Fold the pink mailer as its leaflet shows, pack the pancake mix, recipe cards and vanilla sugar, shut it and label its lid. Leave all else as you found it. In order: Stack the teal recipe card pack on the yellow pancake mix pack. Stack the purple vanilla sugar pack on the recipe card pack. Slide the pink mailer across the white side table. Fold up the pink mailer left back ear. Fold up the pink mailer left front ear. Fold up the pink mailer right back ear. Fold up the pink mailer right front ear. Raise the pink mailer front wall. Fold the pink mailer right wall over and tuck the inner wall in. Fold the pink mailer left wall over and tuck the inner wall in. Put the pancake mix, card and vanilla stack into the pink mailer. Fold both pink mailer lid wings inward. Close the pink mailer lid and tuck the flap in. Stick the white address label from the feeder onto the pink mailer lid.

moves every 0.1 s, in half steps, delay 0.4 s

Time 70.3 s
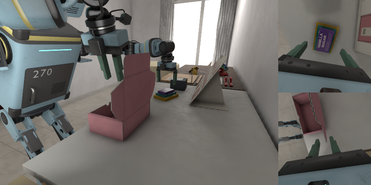C518 R483523360513595528589502454033e402489333 L545557487505600505568500426110e488508539

L500530502
L502560502
L504574504
L504574504
L502566504e498520498
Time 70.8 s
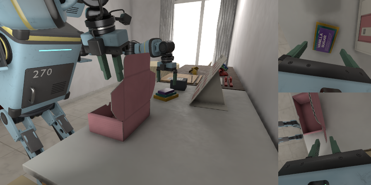C518 R483523360513595528589501454033e402489333 L545558487505600505568500426110e488508539

L502556502e498514498
L502538502
L500524502500500500497
L500510500
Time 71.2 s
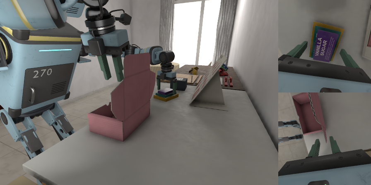C518 R483523360513595528589501454033e402489333 L546574488505600505568501426110e488514539

L500504500500500500497
hold
L500500500500500500497
hold
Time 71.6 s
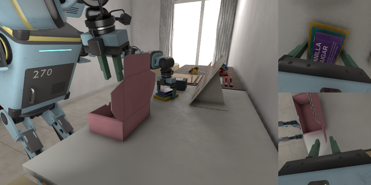C518 R483523360513595528589501454033e402490333 L546581488505600505568500426107e488516538

L500498500500500500497
hold
L500498500500500500497
hold
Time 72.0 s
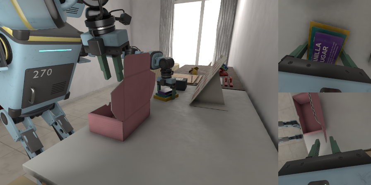C518 R483523360513595528589501454033e402489333 L546581488505600505568500426100e488517538

hold
L500498500500500500497
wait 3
L500478500
L498460498500502500500
L483446487500512498500
L465442476500524500500
L444444461500540500500
R500500500 L427454450500552500500
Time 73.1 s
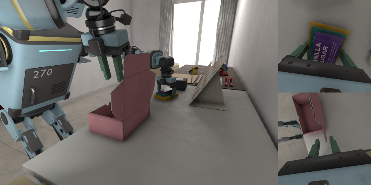C518 R483523360513595528589502454033e402490333 L546578488505600505568500426099e488516538

L419460446500556502500e498482508
L421458446498556502500e502480500
L421460444500556502500e504482494
L423464440500556500500
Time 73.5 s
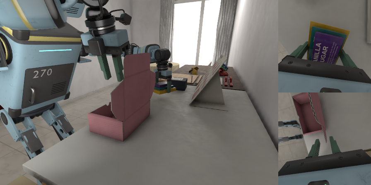C518 R483523360513595528589502454033e402490333 L537567482506600504550500413099e487512541

L426470432500552500500
L432476426500546502500
L437484415500538502500
L441490411500534502500
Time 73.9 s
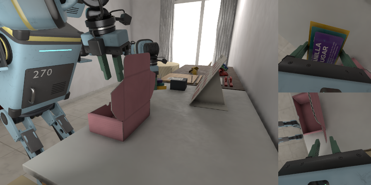C518 R483523360513595528589502454033e402490333 L520559470507600501510500400099e488509542

L443494407500532500500e516494419
Re498492500 L445496405498532500500e512494415
L449498405498528500500e507498411
L451500408500522500500e501500410
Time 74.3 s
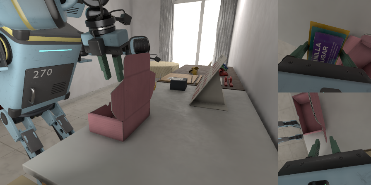C518 R483523360513595528589502454033e402490333 L506555453507600499478500403099e491508532

L453500410e495502410
L455498412e491498412
L455502414e487498415
L458500418e481498415
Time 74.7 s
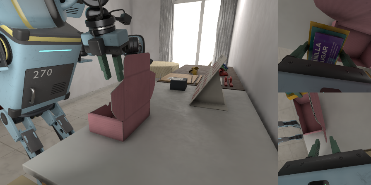C518 R483523360513595528589502454033e401489333 L495555433506600497457500410099e493507514

L466498432e483498435
L475500449e485498453
L487502473
L495496490
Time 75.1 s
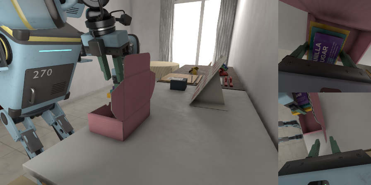C518 R483523360513595528589502454033e402489333 L485555414506600497454501411099e492507494

hold
hold
L500498500
hold
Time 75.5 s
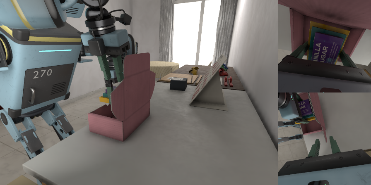C518 R483523360513595528589501454033e401489333 L481555405506600497454501411099e489507483

L500500500
hold
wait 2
L510516495
L518538491
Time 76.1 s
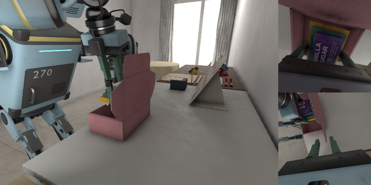C518 R483523360513595528589501454033e401489333 L481555405506600497454500411099e489507483

L512560493
L504570498
L498576500
L500572500e494534502
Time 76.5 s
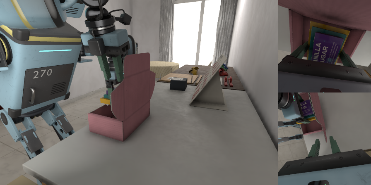C518 R483523360513595528589501454033e401489333 L482558404507600497455500411099e488508483

L500554500e496522502
L500532500
L498514500
L500506500500500500511
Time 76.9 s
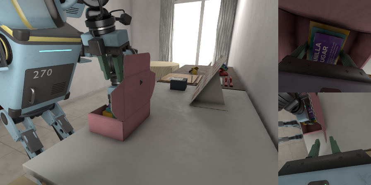C518 R483523360513595528589501454033e401489333 L483573404506600497454500411099e487516482

hold
hold
hold
hold
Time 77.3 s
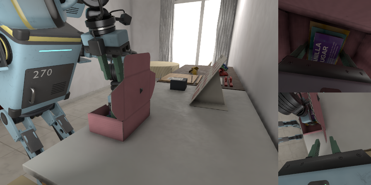C518 R483523360513595528589502454033e401489333 L483580404507600497454500411099e487520482

hold
L500480500
L498454502
L494422502
L492402508500502500490e511446509
L499400522496508500500
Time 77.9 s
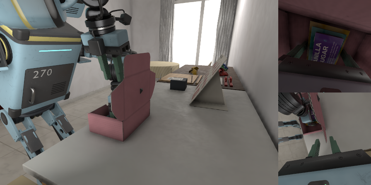C518 R483523360513595528589501454033e401489333 L483580404506600497454500411110e487520482

L514414541494516498487
L542442568490530497500
L565464587486542495480
L573478590488546495500
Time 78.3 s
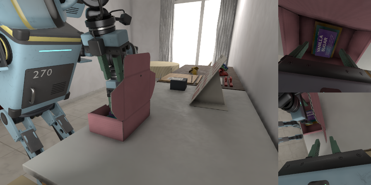C518 R483523360513595528589502454033e401489333 L482562405507600496453500412100e488512483

L566480581492546494483e506492604
L560480569496546494500
L555478559498544494490
L551478551500544494500
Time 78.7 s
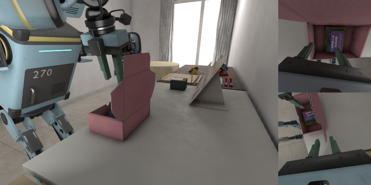C518 R483523360513595528589501454033e401489333 L492551420508599486433495426070e493507501

L550476543502544496490
L548476534502546496500
L543474526502548496495
L541474516502548496500
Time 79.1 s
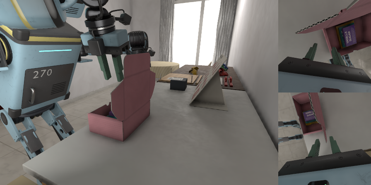C518 R483523360513595528589501454033e401489333 L504546435507598480412496452049e493506520

L540472508502548498500e501482488
L538468498500550498500e503478478
L531460488498550498500
L518452469494552502500
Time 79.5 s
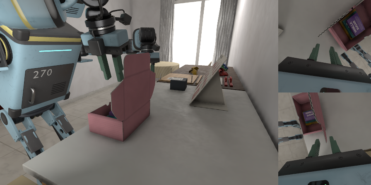C518 R483523360513595528589501454033e401489333 L514541442503598480401499484034e492504526

L505444450490552507500
L489448441488540507500
L479458445488526507500
L482476465492512504500
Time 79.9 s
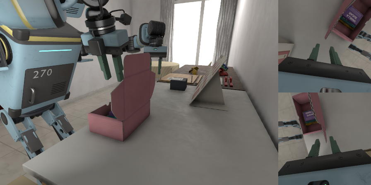C518 R483523360513595528589501454033e401489333 L522533441496598479402500521034e493501521

hold
hold
hold
L500500500
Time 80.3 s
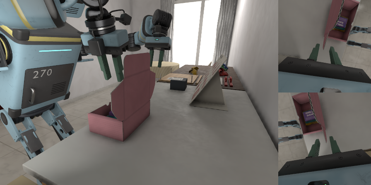C518 R483523360513595528589501454033e401489333 L519523429485595474411498546034e493497509

hold
R500502502500500500497 L500502498500500500496
R505518510 L494518496
R507536520500500500496 L486536493500502500496
R507544520 L487544491
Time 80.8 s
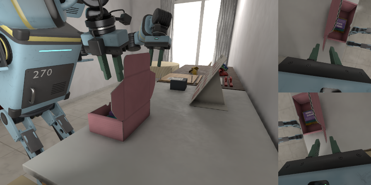C518 R483523360513595528589501454033e401489333 L519523429485595473411498546034e493497507

R507540516 L491542488e500514504
R504530508 L495530490
R502518506500498500474 L498516494500500500474
R500510502 L498508498
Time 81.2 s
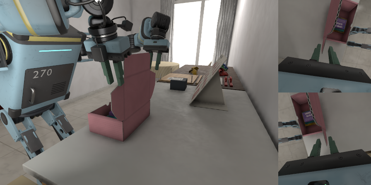C518 R484528363513595528589502454026e402491334 L517528428484595474411498546026e493499508

hold
hold
R498502500500506500500 L498502500500494500500
R492500504500530500500 L492502502500470500500
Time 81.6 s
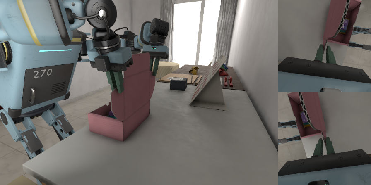C518 R485533365513595528589502455005e403494334 L516533426484595474411498546005e493501508

R486500509500558500500e469484480 L484502505500444500500
R483500513500570500500 L478502505500430500500
R485500517500572500500 L476502503500426498500
R487502519498574498500 L476502501498426498500
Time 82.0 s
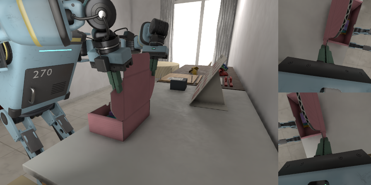C518 R484533365514595527587501451002e403494333 L516533426486595473409499543002e493501508

R487502521498574498500 L476502499498426498500
R489502521500574496500e500476504 L476502495496428496500e500488500
R491502523500572496500e507472512 L476504493496428496500e500484492
R493504524500572494500 L478504493494428496500e501488480
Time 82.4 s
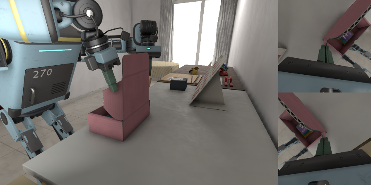C518 R481533368528595516553499415002e396491329 L512533427503595469400501493002e493502516

R493504524502572492500 L477504491492428494500e501492474
R495504524501572490500 L477506489490428495500e500492466
R495506524501568488500 L477508489488434493500
R483514525495546476500 L472514499483456479500
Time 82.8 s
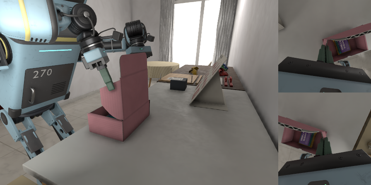C518 R479534372536593498501497400002e395486329 L507534426523593472418503443002e493499517

R469522524486520465500 L465522512478480465500
R461532524478504457500 L461532518476496457500
R459538522474498457500 L461538520477502453500
R463544520474496455500 L463542520477504451500e500542504
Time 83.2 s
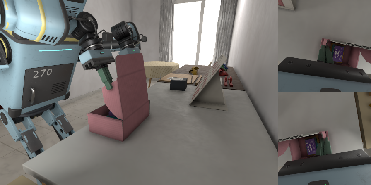C518 R477535377541589478452500412002e400482334 L502535425541589480456500410002e493498511

R469546516474494455500 L469546518477504451500e497548490
R473548513472496457500 L473548513479504451500e497554478
R477548511474498459500 L477548511479504453500e495558474
R484538509480498467500 L484536507484502465500e495546478
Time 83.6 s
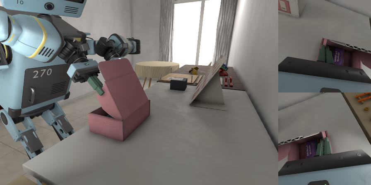C518 R469541381567565463450503414002e400484334 L494541429568566467459497409002e493504515

R492526506487498479500 L490524505491502476500e495530482
R496518504491498486500 L496518502493500484500
R496518504489500487500 L496518500493500484500
R498520506491498486500e504552508 L496516500495502484500
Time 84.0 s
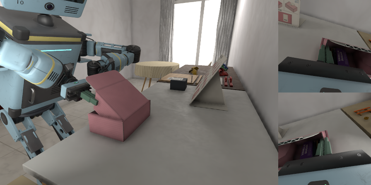C518 R463551384584532456453502412002e410496339 L488551432584532457455498411002e493515511

R499520510493496486500e465606476 L496516500495502484500
R500504502498498500500e444592457 L500502498502500498500e498508504
R508476494509500528500e452512457 L508474492515502523500
R516454491519498547500e462446458 L515452489526502543500
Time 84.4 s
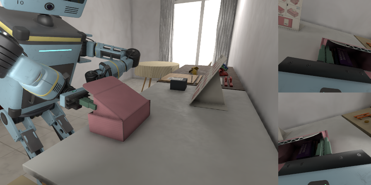C518 R462555385587518455454501411002e415504344 L487555433588518455455498411002e492521508

R519450489523498549500e466430464 L521448487526502545500
R521454489522498543520e471438474 L521452487524502541520
R516468493513498527500e483458487 L513468489515502527500
R504482498505500512500 L504482498
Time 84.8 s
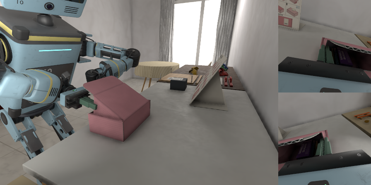C518 R463553384585527456454500411002e407516337 L488553433586527456454500411002e492521510

R484482509502500504500 L486482509502500502500
R469470518 L469468518
R461464520500500502500 L461464520502500502500
R463468518 L465466518502500504500
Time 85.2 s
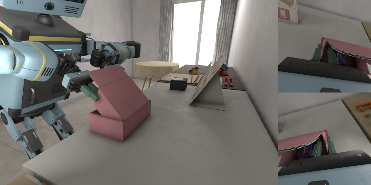C518 R466545383575554462455499411022e401504331 L491545430574554461453501412022e493508515

R477480511500500502500 L478480509
hold
R500498500
hold
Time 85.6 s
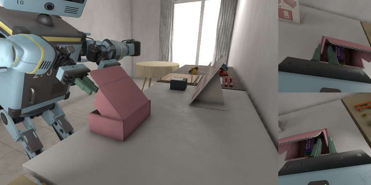C518 R459539386574555462455499411022e401501332 L484539434574555461453501412022e493506514

L500498500
hold
R500502500500500504512e500490500 L502500502500500502503
R500504500499494522500 L508502508506504508500
R500504500500488540518 L519504513515510517500
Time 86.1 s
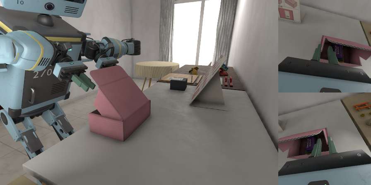C518 R457537387574556462455499411022e402500332 L482537435573556462453501412022e493505513

R494500500501484550500 L531506518521514527500
R490496503501480552512 L537504524524518535500
R482492507505478552500 L540500528522522539500
R474484509507478552512 L540498530516524539507e480482575
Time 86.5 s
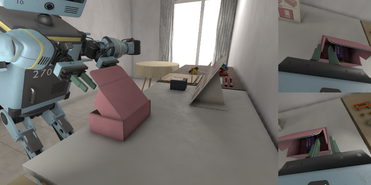C518 R457537387571560463457496410034e402498332 L483537435572559462452501412025e493504515

R469472514511474550500 L539500526506522542500e480492567
R467458522516474545523 L543504518498518544509e483508555
R474440537524474539500 L552520497485512551500
R491420553528476531527 L563532475473504558504
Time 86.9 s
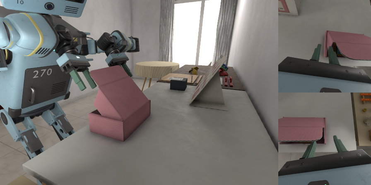C518 R455537387548583472474483405057e400493331 L490538440551579465441502420025e491501531

R527424561525482519500e536468536 L567552450469494556500
R563434563518486507500 L566562430469488550500
R591456559510486499500 L556568419476488543500
R605478550502482498500 L542570416484494537500
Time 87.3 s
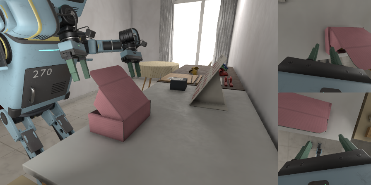C518 R449528392522597489498490401092e399488332 L500539443517589459433480429036e487502542

R606498540492480500500 L524570417490500535500
R596506529486478505500 L506568424494504532500
R573508518484480507500 L489556439497506524500e498532422
R547506510486486509500 L476546455499504514500
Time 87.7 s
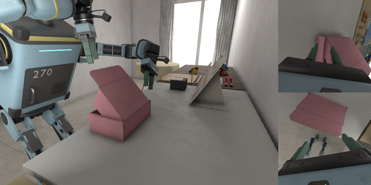C518 R460514406514599505511504401110e410482342 L514551430488579440452442434040e490515533

R522504503490494505500 L466534470
R506502500496498500500 L465528480
L477516489500500500500
R500500498 L490508495
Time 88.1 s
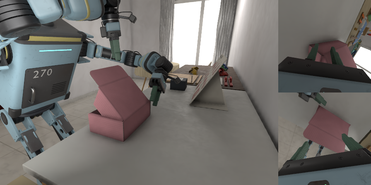C518 R480513413509600500526498403110e422481360 L517565415469570436466429438040e491524514

hold
hold
hold
R492524502502500504500
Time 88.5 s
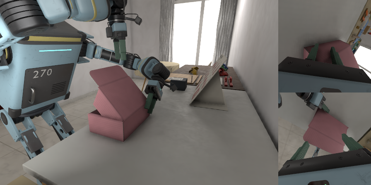C518 R482514413507600496529494405110e424481364 L511571410467569436468428439040e490528511

R482546505
R474550509496498494500e491516474
R469538514487498477500
R465530518480500461500
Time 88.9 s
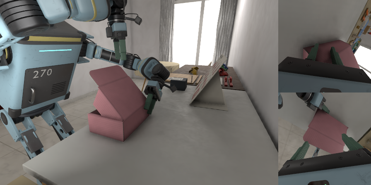C518 R482514413507600496529494404110e424480364 L511571410467569436468428439040e490528511

R465530518473500449500
R475528513473500449500
R484528507476502455500
R498534500482502469500 L498502500
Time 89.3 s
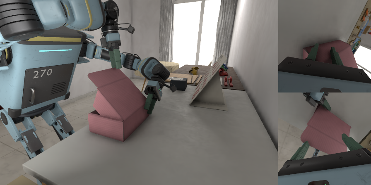C518 R476523416517598491529486405110e423483360 L511571410467569436468428439040e490528511

R510546491489502483500
R521570481498504500500e508532498
R531588472507506516500e505546488
R533580474511504525500
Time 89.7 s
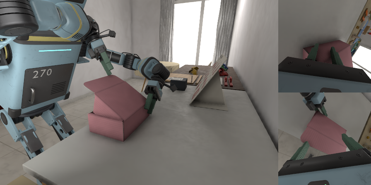C518 R470529419548584476521462410110e421481358 L511571409467569436468428439040e490528511

R529556478511502527500
R519532485507502518500
R511514489502504508500
R506504494
